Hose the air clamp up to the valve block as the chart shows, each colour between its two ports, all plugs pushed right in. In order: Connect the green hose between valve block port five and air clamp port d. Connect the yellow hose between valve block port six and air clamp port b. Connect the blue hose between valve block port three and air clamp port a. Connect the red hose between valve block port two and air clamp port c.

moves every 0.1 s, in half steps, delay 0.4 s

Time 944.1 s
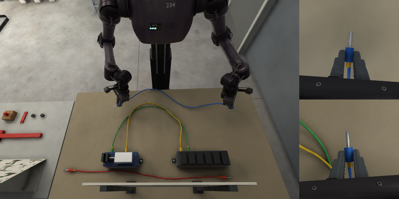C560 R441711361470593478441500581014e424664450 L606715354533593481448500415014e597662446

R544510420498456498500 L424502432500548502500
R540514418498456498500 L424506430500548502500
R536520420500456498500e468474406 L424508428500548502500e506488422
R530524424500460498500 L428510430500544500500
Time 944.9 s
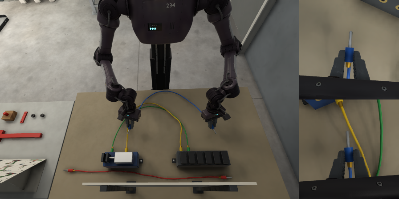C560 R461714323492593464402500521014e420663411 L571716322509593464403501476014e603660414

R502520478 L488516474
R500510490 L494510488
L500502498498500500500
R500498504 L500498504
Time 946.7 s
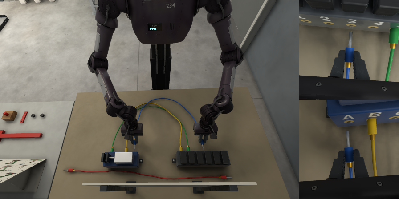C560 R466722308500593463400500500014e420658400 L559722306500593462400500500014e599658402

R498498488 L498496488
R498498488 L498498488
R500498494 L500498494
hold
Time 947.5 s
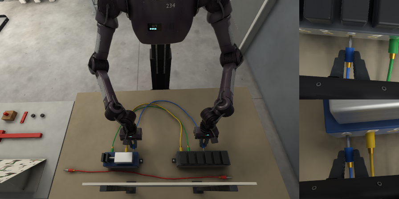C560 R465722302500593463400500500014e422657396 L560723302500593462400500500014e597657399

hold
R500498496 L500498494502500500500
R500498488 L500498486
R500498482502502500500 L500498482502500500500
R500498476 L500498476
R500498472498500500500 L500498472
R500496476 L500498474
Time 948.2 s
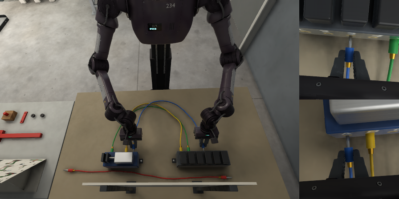C560 R465722301500593463400500500014e422657396 L560723301500593463400500500014e597657398

R500496470 L500498470
R500496468 L500498468
R500496468 L500498466
R500498476
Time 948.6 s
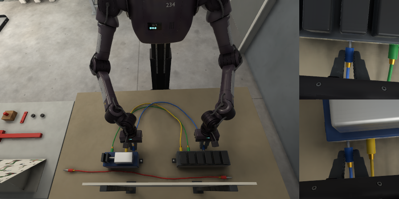C560 R465723299500594465400500500014e425657392 L560723299500594465400500501014e594656394

L500498484
hold
hold
hold
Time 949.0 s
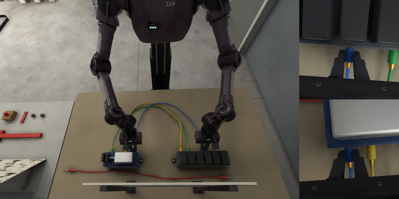C560 R465722296500593465400500500014e426656390 L560723296500594465400500500014e593656392

R500498492 L500498492
R500498500 L500498500
R500498504 L500498504
R500498508 L500498506
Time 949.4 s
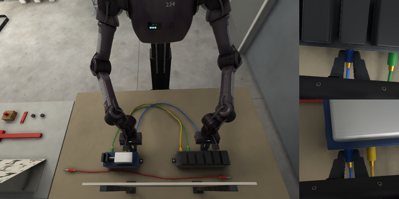C560 R465722296500594465400500500014e426656390 L560723296500594466400500500014e592656391

L500498506
hold
hold
R500496508500500500515 L500498506500500500515
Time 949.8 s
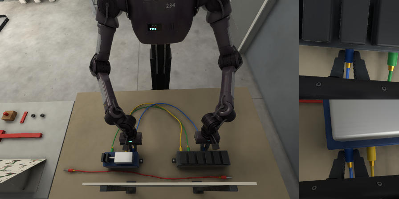C560 R465722296500593464400500500014e425656391 L560723296500594465400500500014e594656393

hold
hold
L500496506
hold
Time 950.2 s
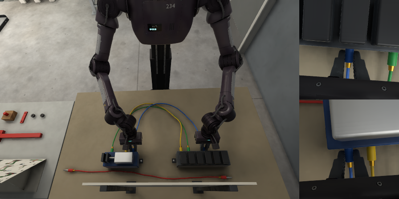C560 R465723296500593463400500500014e424656392 L560723296500593464400500500014e594656394

hold
R492488502500504500500 L500490502500494500500
R482466512500512500500 L502470510500486500500
R460456520500524500500e492504512 L510456516500476500500
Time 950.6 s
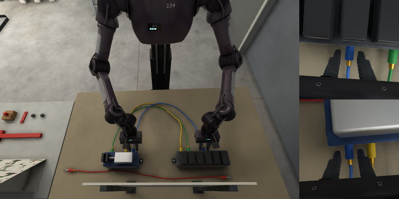C560 R465722297500593463400500500029e424657393 L560722297500593464400500500029e594656394

R434462524500536500500 L522452514500466500500
R416472518500544500500 L532454510500458500500
R408484514500548500500 L540458506502454500500
R406490510500550500500 L544462500502452500500
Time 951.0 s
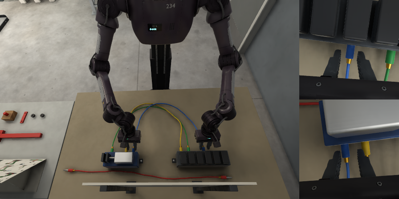C560 R460717299497593463400500510029e423657395 L561717298504593464401500490029e593658396

R408492508500550502500 L546464498502450500500
R410496508500550502500 L548468498502450500500
R410498508500550500500 L550470498502452500500
R410500508500550500500 L552470496500452500500
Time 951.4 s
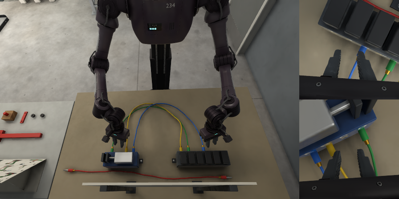C560 R443712302486593466408501540029e422659399 L568709299513594467408500461029e589660397

R410500506500550502500e490488486 L550472496500452500500
R410500506500552502500e486482480 L552474494500452500500
R408502504500552502500 L552476492500452500500
R408504502498550500500 L554478492502452500500
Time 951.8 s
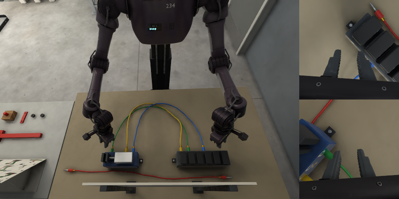C560 R423712303474593474430501571029e421660402 L579702298524594476429500430029e582662395

R406506502498550500500 L556480490502452500500
R410508500500546502500 L554482488500454500500
R418510496500542502500 L550486486498460500500
R432512492498532502500 L540494482498470500500
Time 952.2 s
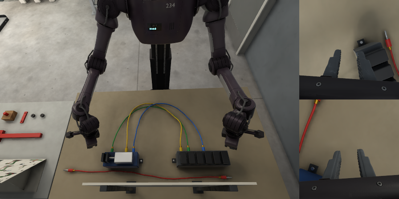C560 R402713304466593487463500593029e419657399 L590697296530594487459500409029e581659390

R450514486498518500500 L530502478500480500500
R472512486500506500500 L518506484500490500500
R490504494 L508502494
hold
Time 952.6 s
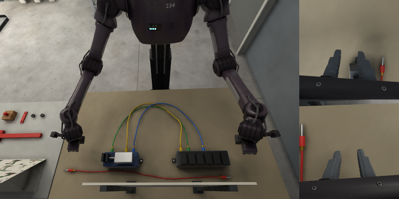C560 R383716303463593499497500600029e416651392 L601694293532595497491500400029e584653383

hold
hold
hold
hold
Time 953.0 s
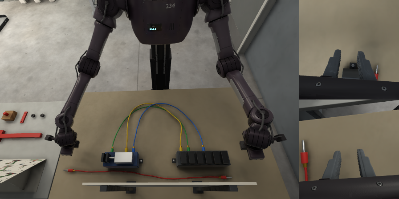C560 R377719300463593501502500600029e416646385 L605695289533595500498501400029e586648378

R504496502
hold
R504496506
hold
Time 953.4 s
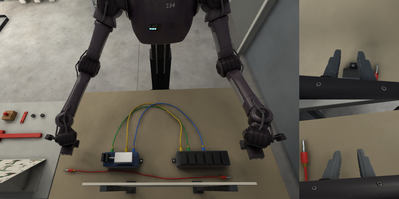C560 R377718301463593501502500600029e416646386 L604695289533595500498500400029e586648379

hold
hold
B506500500
B515500500
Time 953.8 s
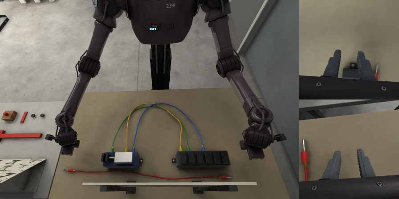C560 R378718301463593501502500600029e416646386 L605695289533595500498500400029e586648379

B525500500
B532500500
B537500500
B537500500
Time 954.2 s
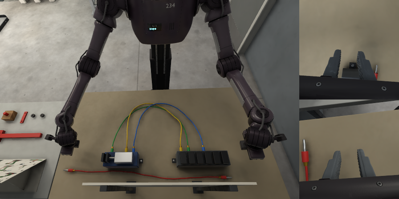C560 R378718300463593500502500600029e416647385 L604694288533595499498500400029e586648378

B535500500
B529500500
B520500500
B510500500
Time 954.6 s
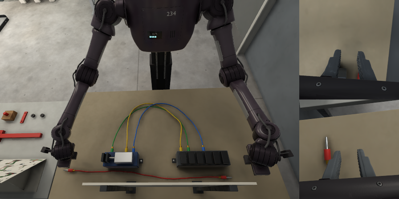C560 R378718284463593501502500600029e416646371 L604695272533595500498501400029e586648364

hold
hold
hold
hold
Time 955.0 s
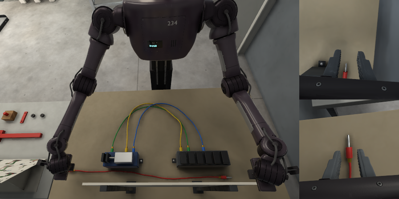C560 R377718273463593501502500600029e415647359 L604695261533595500498501400029e586649352

hold
hold
hold
hold
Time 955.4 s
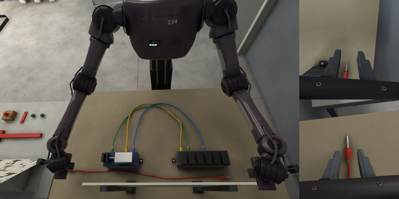C560 R377718274463593500502500600029e415647359 L604694262533595499498500400029e586649351

hold
R502500504
R502514502500504500500
R502530502500506500500
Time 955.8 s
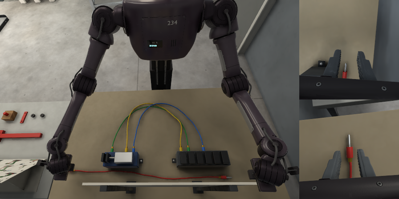C560 R378718273463593501502500600029e416646358 L604695261533595500498500400029e586648351

R502534502 L502498502
R502532504
R502526504
R502522504
